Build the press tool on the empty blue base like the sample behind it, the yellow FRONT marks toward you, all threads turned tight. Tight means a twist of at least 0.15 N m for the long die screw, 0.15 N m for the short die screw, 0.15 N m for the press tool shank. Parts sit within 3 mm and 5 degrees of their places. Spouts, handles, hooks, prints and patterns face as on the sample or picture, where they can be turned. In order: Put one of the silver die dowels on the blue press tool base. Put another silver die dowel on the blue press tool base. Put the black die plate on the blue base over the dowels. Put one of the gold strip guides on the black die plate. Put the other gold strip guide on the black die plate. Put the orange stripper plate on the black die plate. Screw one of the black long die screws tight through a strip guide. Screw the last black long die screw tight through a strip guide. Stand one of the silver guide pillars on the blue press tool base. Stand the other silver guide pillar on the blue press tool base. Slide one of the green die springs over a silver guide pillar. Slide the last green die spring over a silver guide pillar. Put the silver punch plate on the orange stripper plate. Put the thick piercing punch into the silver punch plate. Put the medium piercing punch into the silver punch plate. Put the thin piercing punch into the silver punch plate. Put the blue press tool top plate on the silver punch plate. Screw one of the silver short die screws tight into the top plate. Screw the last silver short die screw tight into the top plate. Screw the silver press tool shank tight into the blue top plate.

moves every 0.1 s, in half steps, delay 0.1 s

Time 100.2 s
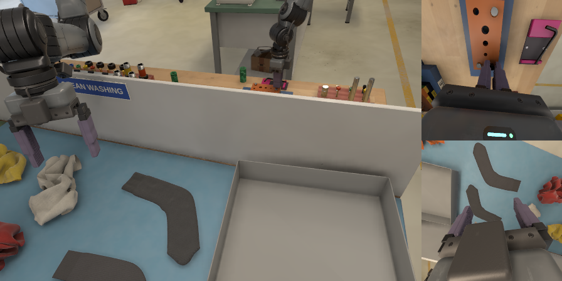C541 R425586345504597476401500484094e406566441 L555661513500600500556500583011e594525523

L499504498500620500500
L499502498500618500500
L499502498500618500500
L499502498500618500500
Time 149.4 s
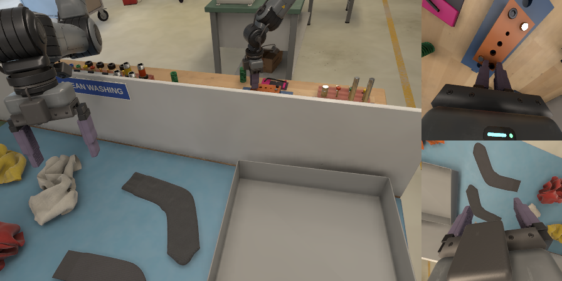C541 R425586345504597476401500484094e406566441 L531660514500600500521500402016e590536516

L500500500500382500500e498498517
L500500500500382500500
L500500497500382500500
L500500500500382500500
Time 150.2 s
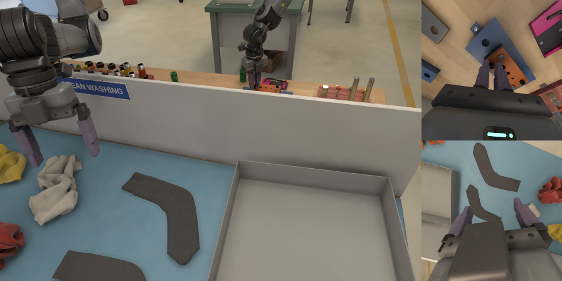C541 R425586345504597476401500484094e406566440 L531660514500600500590500543016e588536526

L500500500500416500500
L498502501500448500500
L500502500500476500500
hold
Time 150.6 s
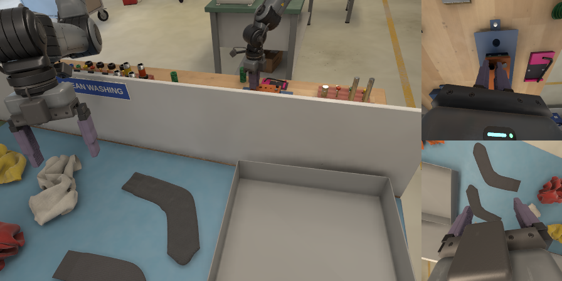C541 R425586345504597476401500484094e406566441 L531661514500600500554500584015e586536530

hold
hold
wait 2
L500500500500516500500
L500500500500538500500
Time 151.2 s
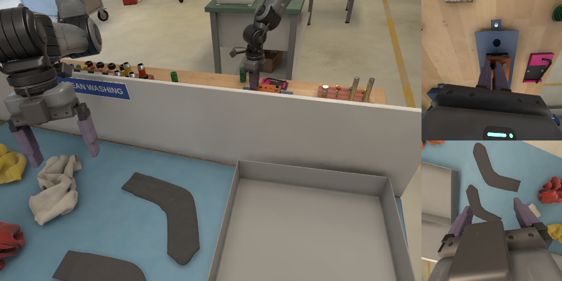C541 R425586345504597476401500484094e406566441 L531661514500600500554500584011e586536530

L500500500500570500500
L500500500500598500500
L500500500500610500500
L500500500500614500500
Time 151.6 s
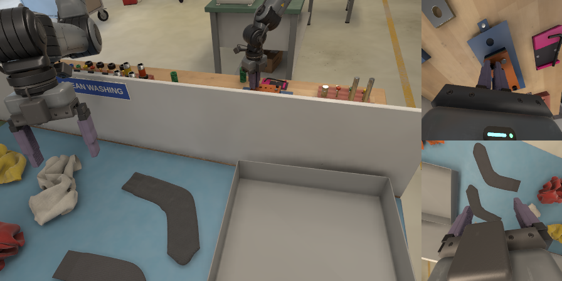C541 R425586345504597476401500484094e406566441 L531661514500600500588500548011e587536527

L500500500501614502500e509502470
L500500500501612502500
L500500500500614500500
L500500500500614500500
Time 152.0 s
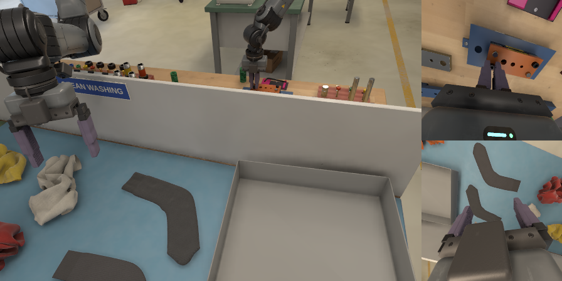C541 R425586345504597476401500484094e406566441 L531661514500600500593500464011e589536521

L500500500500612500500
L500500500500612500500
L500500500501614502500
L500500500501614502500e503502472
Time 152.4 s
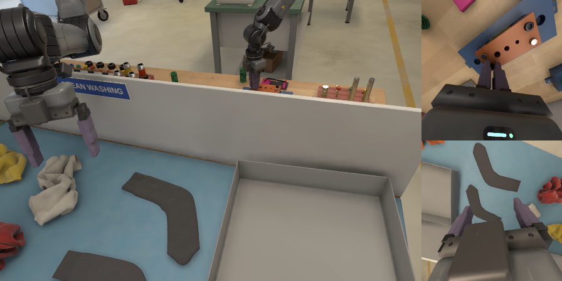C541 R425586345504597476401500484094e406566441 L532661514500600500534500406011e590537517

L500500500500614500500
L500500500500614500500
L500500500500614500500
L500500500500612500500
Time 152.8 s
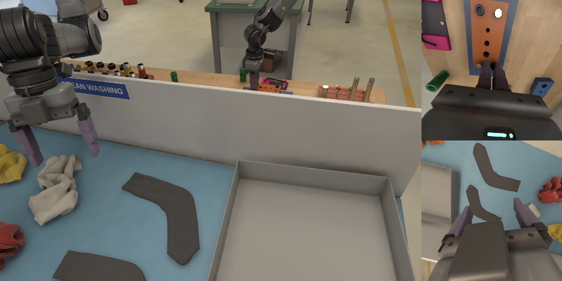C541 R425586345504597476401500484094e406566441 L532661514500600500450500414011e590537512

L500500500500612500500
L500500500500614500500e501504469
L500500500500614500500
L500500500500612500500
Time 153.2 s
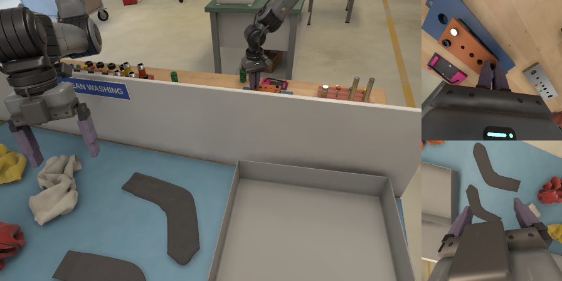C541 R425586345504597476401500484094e406566441 L531661514500600500402500482011e590538506

L500500500500612500500
L500500500500614500500
L500500500500614500500e498502481
L500500500500608500510
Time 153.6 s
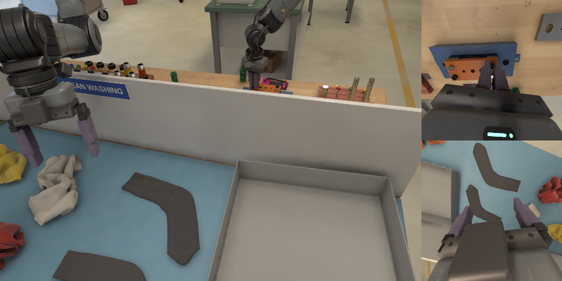C541 R425586345504597476401500484094e406566441 L531661514500600500423500563011e590539500

L502500499500582500506
L502500499502552499500
L502500499500524500500
hold
